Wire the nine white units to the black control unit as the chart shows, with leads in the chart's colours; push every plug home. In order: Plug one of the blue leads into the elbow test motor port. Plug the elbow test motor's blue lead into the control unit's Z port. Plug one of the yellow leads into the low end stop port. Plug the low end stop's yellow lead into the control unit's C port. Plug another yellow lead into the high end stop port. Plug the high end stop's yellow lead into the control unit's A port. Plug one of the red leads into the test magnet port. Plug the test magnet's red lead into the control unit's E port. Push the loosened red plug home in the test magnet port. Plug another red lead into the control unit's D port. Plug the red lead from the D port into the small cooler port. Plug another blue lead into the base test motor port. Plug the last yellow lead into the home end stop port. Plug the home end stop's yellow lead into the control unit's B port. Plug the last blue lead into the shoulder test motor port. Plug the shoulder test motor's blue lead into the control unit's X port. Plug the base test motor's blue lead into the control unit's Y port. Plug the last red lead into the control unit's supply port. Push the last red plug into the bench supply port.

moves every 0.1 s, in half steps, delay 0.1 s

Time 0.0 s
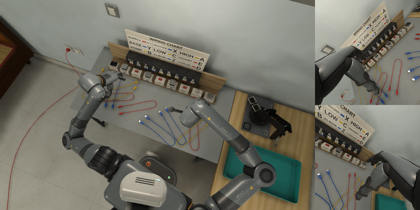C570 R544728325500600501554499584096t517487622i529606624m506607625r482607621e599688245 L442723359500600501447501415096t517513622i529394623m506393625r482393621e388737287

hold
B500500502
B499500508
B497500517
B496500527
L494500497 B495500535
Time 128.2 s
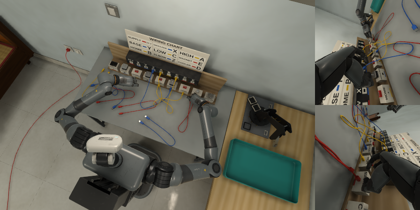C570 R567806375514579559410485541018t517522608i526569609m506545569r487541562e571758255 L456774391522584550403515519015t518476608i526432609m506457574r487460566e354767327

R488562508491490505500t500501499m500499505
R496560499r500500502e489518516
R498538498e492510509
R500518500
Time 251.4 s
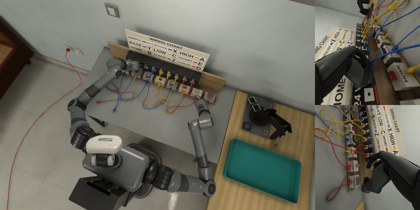C570 R572774347544584533459485590016t518523607i526569609m506544575r487540567e564768227 L464787431526576560404516522003t517468607i525443609m506455563r486457556e372766344

hold
L502500514502496502500
L500500512507492505500
L499500506516486513500
L494500499523480518500
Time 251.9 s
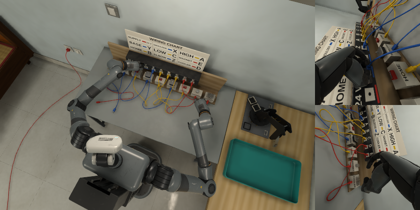C570 R573774347544584533460485590016t518523607i526569609m506544575r487540567e564768227 L464787432520572566402510518003t517468607i525443609m506455563r486457556e371767342

L494498497523480518500
L494496497518486515500
L494496497511492508500
R496498499 L492496497
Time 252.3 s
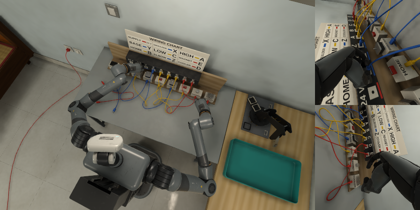C570 R573775347544584533460485590016t518523607i526569609m506544575r487540567e564768227 L464787431506565576400499509004t517469609i525443609m506455563r486457556e371770340

R496498499 L490496498
hold
hold
L492496499
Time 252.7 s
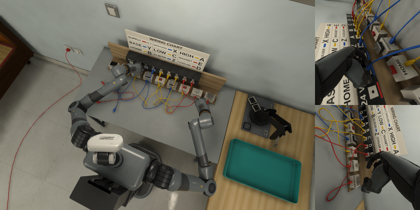C570 R573775347544584533460485590016t518523607i526569609m506544575r487540567e564768227 L463787431506564576400499509004t516469609i525442609m506455563r486457556e371770340

L494496501
L495496505500500498500
R498498498 L498498510501502496500
L498498512501502496500
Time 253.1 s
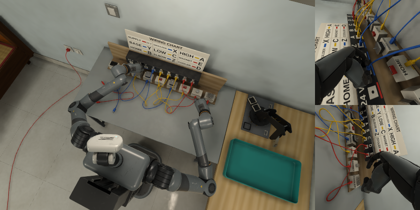C570 R573775347544584533459485590016t518523607i526569609m506544575r487540567e564768227 L464787432508565576400501510004t516469608i525443608m506455563r486457556e371770340

R500500500 L498498514
hold
L498498514500498500500
hold
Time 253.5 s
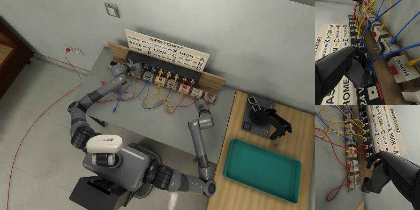C570 R573774347544584533459485590016t518523607i526569609m506544575r487540567e564768227 L464787432510565576401503511004t517469608i525443608m506455563r486457556e371770340

R500500502
hold
L498496512
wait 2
L500494512
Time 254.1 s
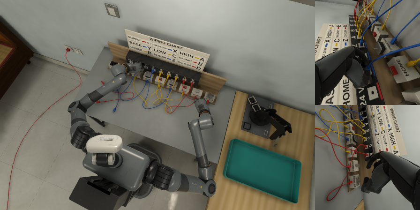C570 R573774347544584533459485590016t518523607i526569609m506544575r487540567e564768227 L464787432510565576401503511004t517469607i525443608m506455563r486457556e372770341

R499502504 L498494512
hold
hold
L495496505t502484493i499515492
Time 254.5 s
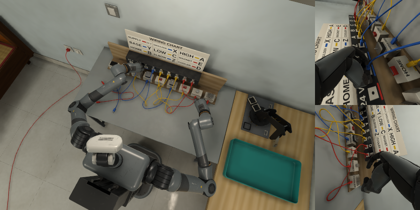C570 R573774347544584533459485590016t518523607i526569609m506544575r487540567e564768227 L464787432510565575401503511004t517469607i525443608m506455563r486457556e372770341

L494496501t501493498i500507497
L494496501t500501500i500500499
L494496499t500500499i500501499
L493488493t500501499i500500499
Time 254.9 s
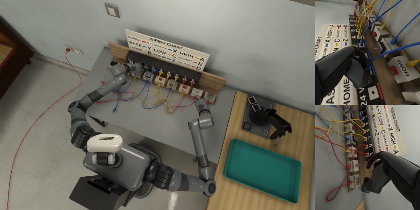C570 R573775347544584533460485590016t518523607i526569609m506544575r487540567e564768227 L464787432510564576401503510005t517470608i525442609m506455563r486457556e371770340

L491480480t500501499i500500499
L483464456t500503500i500498500
L473454432t500508500i501489500m500501504r500501503
L467466419t500512501i501484500m500500506r500502506
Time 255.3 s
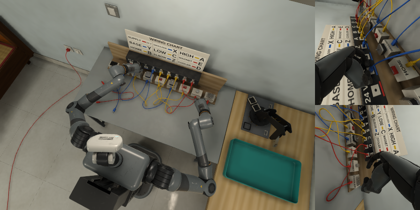C570 R573775348544584533459485590016t518523607i526569609m506544575r487540567e564768227 L461781425509564576401503510008t517472607i525440608m506455564r486457556e364768337

L466484413t500509501i501487500m500500506r500503507
L465494409m500500506r500501506
L462498404t500501500m500501505r500500504e447504430
L463500408m500501504r500500503
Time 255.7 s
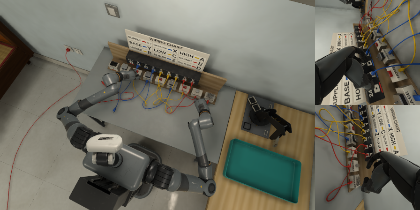C570 R573775347544584533459485590016t518523607i526569609m506544575r487540567e564768227 L454777409509564576401503510025t517482608i527426608m506455571r487460563e355768328

L468500417r500500502
L476502439
L485502461
L495502483
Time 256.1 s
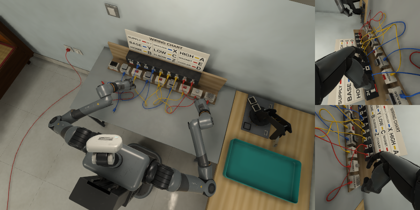C570 R573775347544584533459485590016t518523607i526569609m506544575r487540567e564768227 L447777391509564576401503510025t517482608i527425608m506456575r487460566e346768313

L499500496
L500500500
hold
hold
L502498500
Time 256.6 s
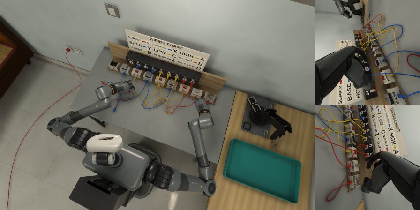C570 R573775347544584533459485590016t518523607i526569609m506544575r487540567e564768227 L447778389509564576401502510025t517482608i527425608m506456575r487460567e346768312

L505496505504500499500
L510490510509502495500e502500502
L516484515512504492500e501494508
L519478518514506492500e500492512
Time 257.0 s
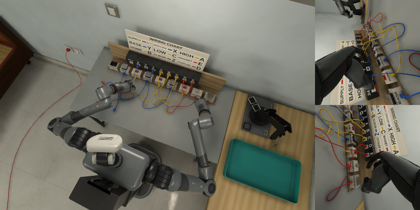C570 R573775347544584533459485590016t518523607i526569609m506544575r487540567e564768227 L449776391511561579401504511025t517482608i527425608m506456575r487460567e346767313

L525474519518506491500e501492516
L531468520522508488500e501490518
L535462518527512486500e502488521
L540458515531518487500e502484523
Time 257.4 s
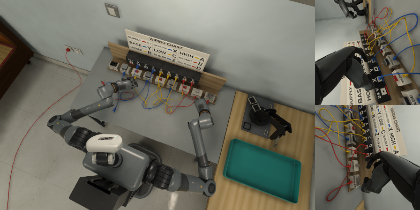C570 R573775347544584533459485590016t518523607i526569609m506544575r487540567e564768227 L454770395518550584402509516025t517482608i527425608m506456575r487460567e346766316

L545456508533522487500e504482525
L547456500535526488500e504482525
L550458491535530488500e503478527
L552464479536536490500e505474529
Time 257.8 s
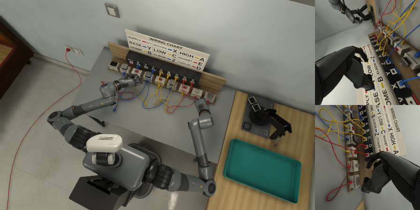C570 R573775347544584533459485590016t518523607i526569609m506544575r487540567e564768227 L465759397538524589408511537025t517482608i527425608m506456575r487460567e348761323

L551474464538542494500
L547486451537548498500e503470529
L541500438536554504500e505464531
L531520426534558512500e507464530
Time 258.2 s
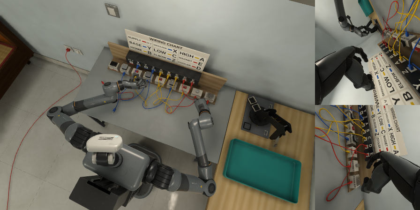C570 R573775347544584533459485590016t518523607i526569609m506544575r487540567e564768227 L477753388565499576424499565025t517482608i527425608m506456575r487460567e349755330

L520542418531564518500e509464530
L508562410530568526500e513462533
L490578407529572533500e514456535
L472592404530578540500e520458538
